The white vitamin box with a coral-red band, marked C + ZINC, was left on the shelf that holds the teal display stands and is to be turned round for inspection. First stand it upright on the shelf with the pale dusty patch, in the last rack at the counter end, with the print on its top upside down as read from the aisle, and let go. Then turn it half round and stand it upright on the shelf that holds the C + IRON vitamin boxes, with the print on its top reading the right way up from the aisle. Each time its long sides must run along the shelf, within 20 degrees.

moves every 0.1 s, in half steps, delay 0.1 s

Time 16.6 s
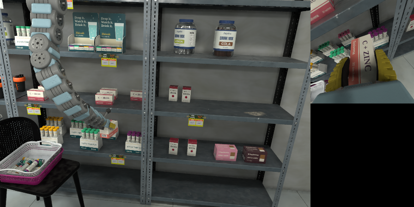C519 R426664615512554583597511479066e414597514

B539452550
B539448552
B538444554
B537442555
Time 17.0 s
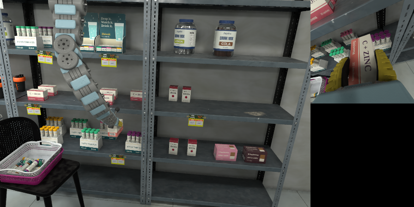C519 R437664620499554584599511494066e442597519

B536439556
B533437556
B529436556
B526437555
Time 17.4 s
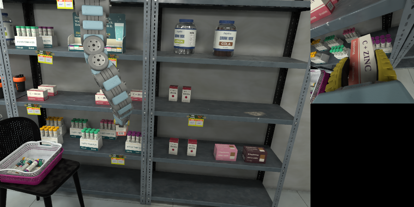C519 R449663624484554582599511512066e471597524

R499500498 B523437554
B519438552
B516441550
B512445547
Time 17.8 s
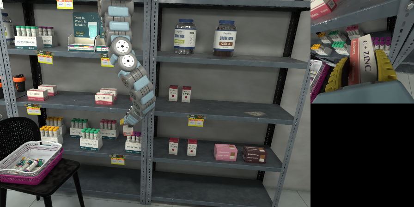C519 R458664623471554579595511528066e497597528

B509448544
B507452541
B505457537
B503462532
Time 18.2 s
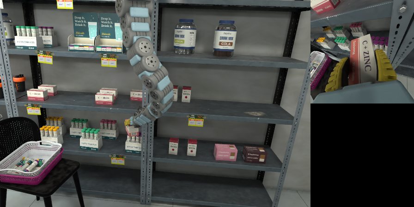C519 R465664621460554574591511541066e515597531

B502467528
B501473524
B500479519
B500485513
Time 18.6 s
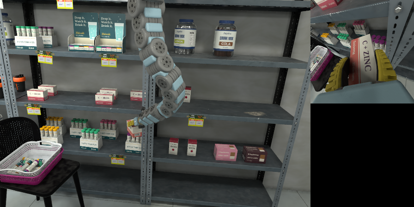C519 R468663619455554571587511547066e523597533

B500491508
hold
hold
hold
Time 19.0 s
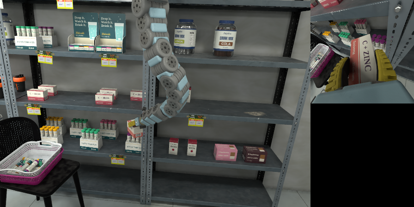C519 R469664618453554569586511550066e527597533

hold
hold
R521518479500512500500
R546538455500524500500
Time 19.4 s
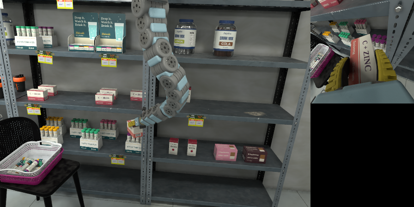C519 R470664618454554570587511549066e527597533

R559550438498530498500
R567548445498534498500
R563542448498538500500
R565536452500538498500
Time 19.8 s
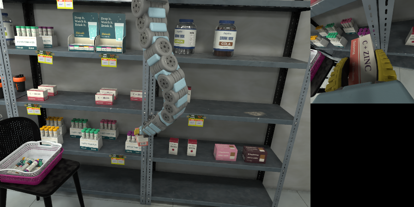C519 R484674605472556578596511527066e524601518

R564532456498538498500
R569526463498538500500
R566518468500538500500
R567510474500538498500
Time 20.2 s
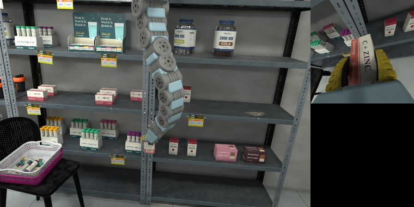C519 R501681595498557582599511495066e517603505

R563506478498538500500
R567498486500538500500
R567492490500538500500e451502483
R566486492500538500500
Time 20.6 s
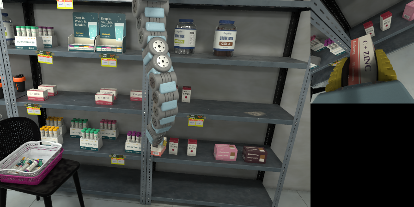C519 R516682590521558579594511467066e509603500

R564480498500538500500
R565478504500538498500
R564472506500536498500
R565464512502536500500
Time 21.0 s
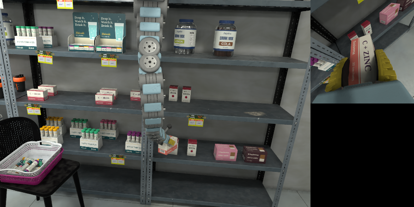C519 R528678590540558571583510445066e499604500

R566458518502538500500
R566456522500536498500
R564452525500536498500
R563444529500538498500
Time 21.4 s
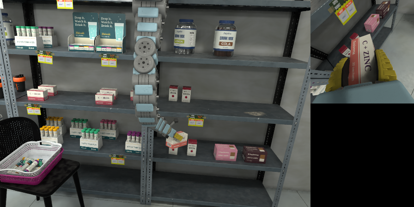C519 R543669594557559557564511424066e494603508

R562440533500538498500
R563436539499538496500
R564432547501538496500
R562430549500536498500e509492598
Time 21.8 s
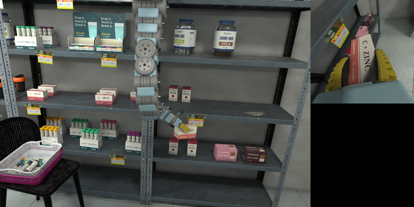C519 R559654604573558537537511408066e498601526

R560430548500534498500
R559426554499534496500
R559428556499534496500
R558428560500532498500
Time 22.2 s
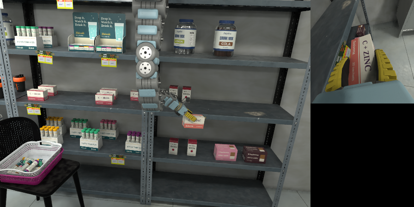C519 R572639614580558517513511401066e503598549

R554430563500528498500
R552436565500526498500
R550444573500520498500
R545452584500514500500
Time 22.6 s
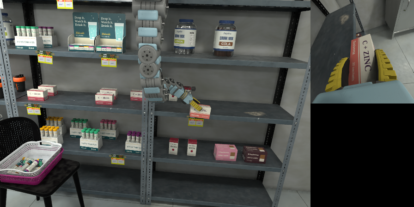C519 R585625629582558501494510401066e511590575

R535472594502502500500
R524488602502490498500
R516508593500484500500
R510520581502484502500
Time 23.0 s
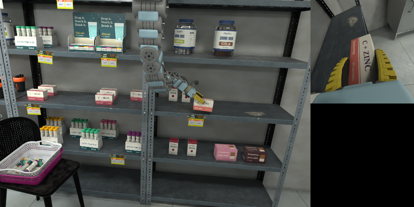C519 R592623649582557503497510401066e516582595

R506528554502488500500
R498534529
R496528513
R495520507
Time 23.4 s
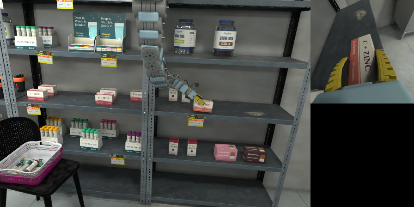C519 R594630657582557508502511401066e517580601

R494512501500498502500
hold
R496508499
hold
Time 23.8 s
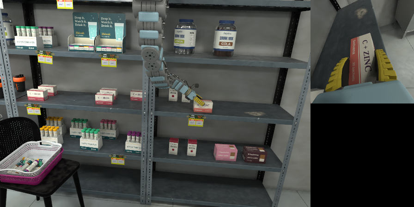C519 R593630658582557509502512401066e517581601

R498500498500500500500
hold
R500500500
hold
R500500500500500500524
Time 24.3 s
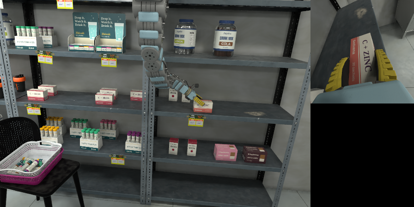C519 R593630657581557509502512401066e518581601

hold
hold
hold
R498500500
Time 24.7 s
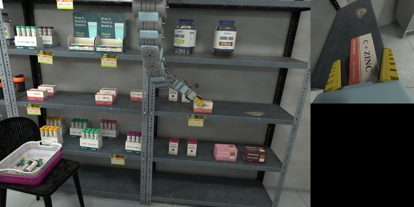C519 R593630657581558509502512401092e518581601

R486488500496500501500
R471472498492500501500
R465466499488502504500
R467468499481506509500
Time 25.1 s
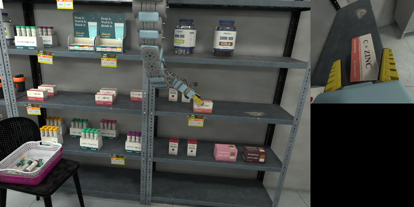C519 R589627657581559507502508400092e514580601

R480474503485506506500
hold
hold
hold
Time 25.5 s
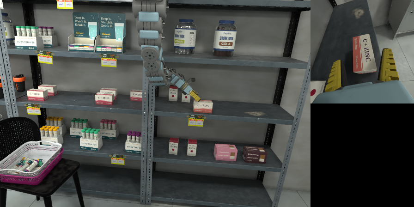C519 R585623657579562499499500400092e513577604

hold
hold
R524510500500504500500
R547522501500508500500
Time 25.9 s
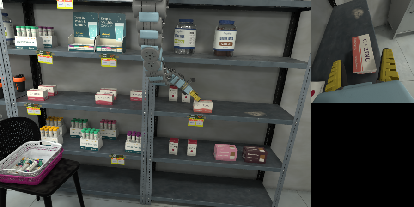C519 R587624657579562498498500400092e515576606

R551526502500506500500
R538528500500504500500
R528526500
R518520501
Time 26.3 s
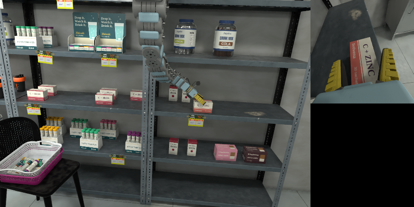C519 R596630657579561494494499400092e520573611

R512516500502500502500
R507514495
hold
R502500500
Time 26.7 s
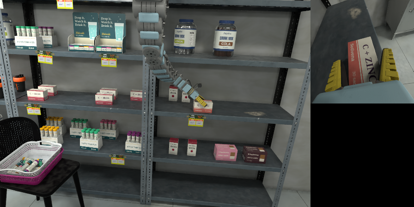C519 R599633657579561495494500400092e522572613

hold
R500500500500500500460
R500500500500500500460
R500500502500500500460
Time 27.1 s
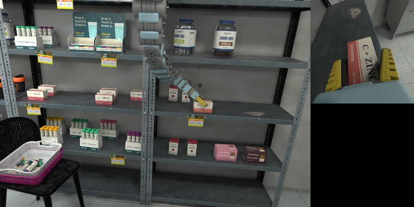C519 R599633657579561495494500400077e522572613

R500500502500500500460
R500500500500500500490
R500500500500500500490
R500498500500500500490
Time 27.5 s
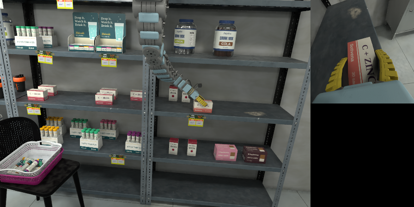C519 R599633657579561495494500400065e522571614

R500488500500500500490
R500474500
R502458500
R502454500
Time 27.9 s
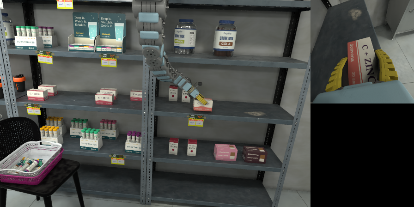C519 R599627657578562495494500400065e522572611

R500468502
R500488502
hold
hold
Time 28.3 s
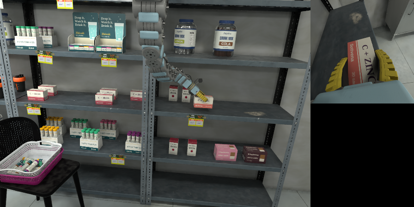C519 R599623657579561495494500400065e522572610

hold
hold
hold
R500498502
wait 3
R496498484500498500500
R491498467500496500500
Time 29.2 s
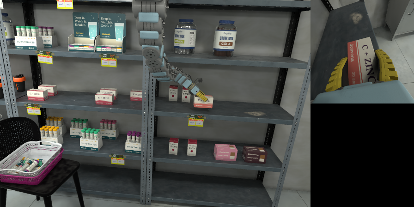C519 R599623657579561495494500400065e522572610

R487506443498494500500
R483502430498492498500
R479504416498492498500e471550405
R477508415500490498500e454548408
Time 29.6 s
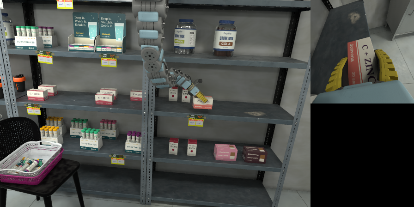C519 R595622644579562500500500400065e518583590

R473516417500486498500e449544405
R469528418499482496500e456544395
R466540424499476496500e462542386
R461554431499470494500
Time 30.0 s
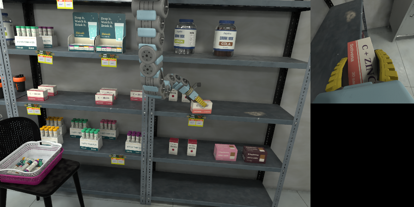C519 R588627626578561510513500401065e508592567

R456562440501468494500
R453568444501466496500
R454566450501464496500
R453566455503462495500
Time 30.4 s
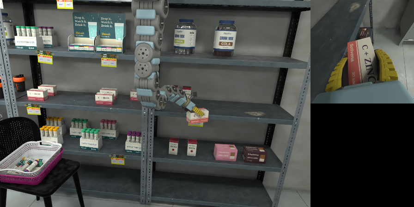C519 R579640614576558529536499407065e503599541

R449564459504462497500e483516399
R448560461504462497500
R444558464502462498500
R442556466502462498500
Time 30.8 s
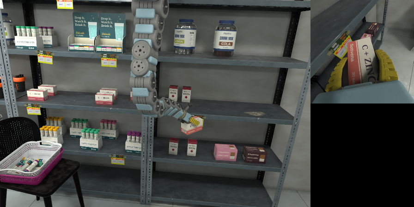C519 R567653605567554551561499421065e499602522

R443550472504462499500
R441548473502464502500
R437546473500464500500
R436538481502464500500
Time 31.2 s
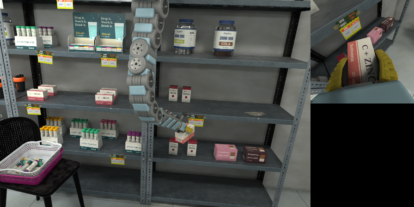C519 R555664600552552568580499440065e496604511

R437534483502464502500
R435534484502462502500
R429530488502462502500
R426526493500462502500
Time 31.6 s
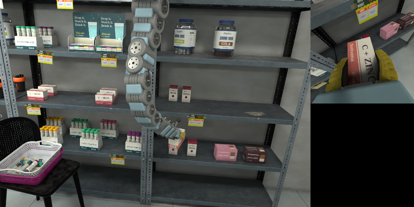C519 R542670597535551579592499460065e494605507

R424524491500462500500
R428520493500464500500
R443512499500472502500
R474506500
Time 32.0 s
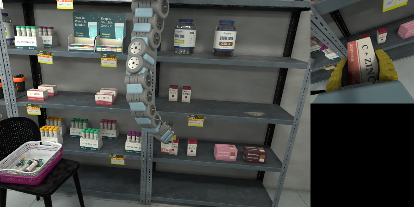C519 R524676595511550586599499488065e495605503

hold
R500500498500498500500
hold
B500502500
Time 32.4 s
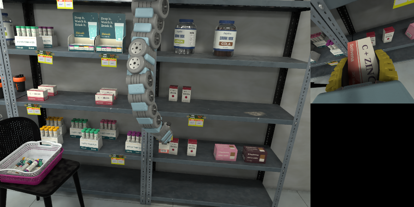C519 R522676595507550586600499493065e496605503

B500509502
B500518505
B501529508
B502538511
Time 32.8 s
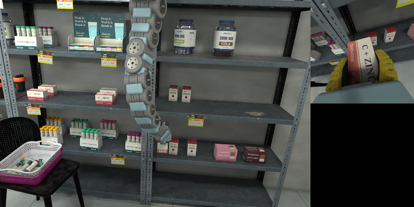C519 R516676596506550586600500494065e489605503

B503547513
B503553515
B504559516
B506562517
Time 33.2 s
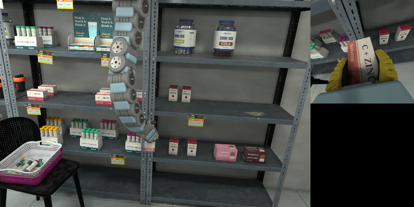C519 R490676599502550587600500498065e465605506

B506564518
B507565518
B508564518
B508561517
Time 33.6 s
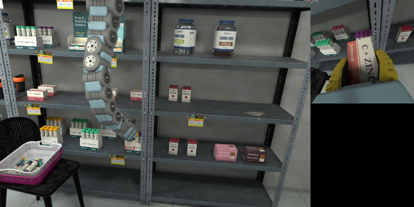C519 R460676603498550586600500503065e443605509

B509557516
B509551514
B508544512
B507535510
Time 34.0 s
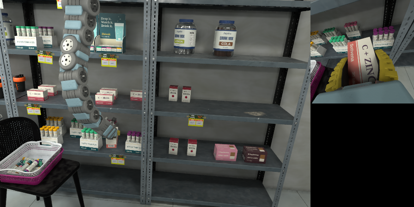C519 R428676607494550586600500507065e417605512

B505526508
B503517505
hold
hold
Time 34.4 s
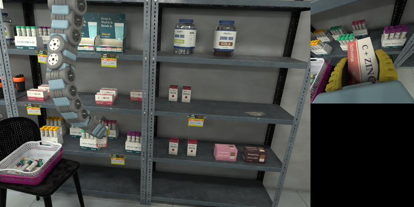C519 R413676608492550586600500510065e404605513

hold
hold
hold
hold
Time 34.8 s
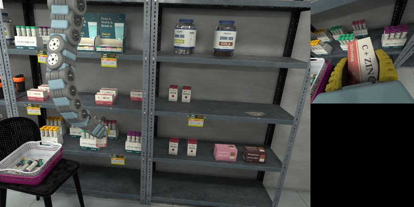C519 R414676608492550586599500510065e404605513

R468486511500488500500
R435474524500474500500
R419466532500468500500
R417464532500466500500
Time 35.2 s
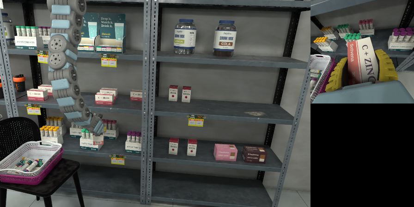C519 R402671613478550584597499526065e410603514

R419468528500468500500
R421466528500468502500
R425466528500470502500
R431468528500472500500
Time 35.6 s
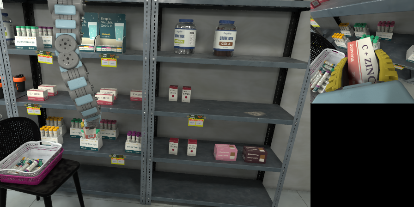C519 R384664620459551576588500548065e423600524

R431470524500474500500
R435470526500474500500
R435468526498474500500
R433464528498474498500
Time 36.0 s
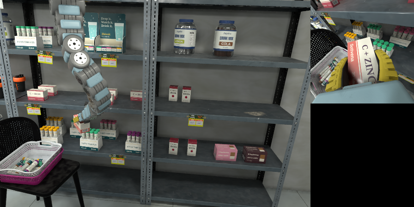C519 R369657625444551565576500565065e432595542

R427462530500472498500e517460610
R417458534500470500500e495462608
R415454536498470498500e483456612
R417452538498468496500e471456603
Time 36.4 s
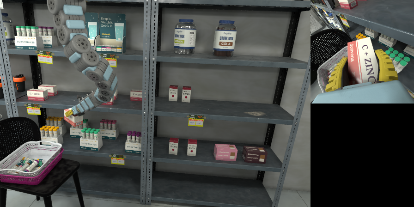C519 R352648633432553551559500581065e433586567

R419452538498470496500e458464589
R421448542498472496500
R425446546498472494500
R427448546496474494500
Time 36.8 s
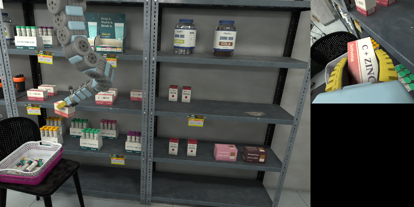C519 R334637642424556533539499592065e422578585

R429448552498476494500
R437452558498478494500
R448462561498482494500
R458474563500486496500
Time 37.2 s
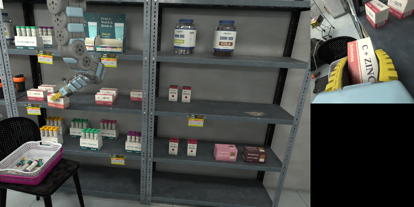C519 R320627654421559518523500597065e406573600

R468484561500490496500
R479490559500494496500
R485496558502496496500
R491500552502496498500
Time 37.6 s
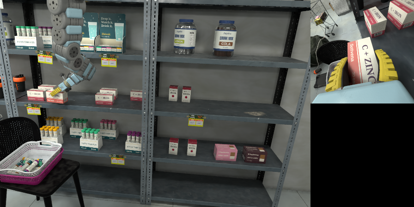C519 R314625666421560513516500599065e394571608

R493502548
R495506544
R495506540500498496500e451476539
R497508538e459476543
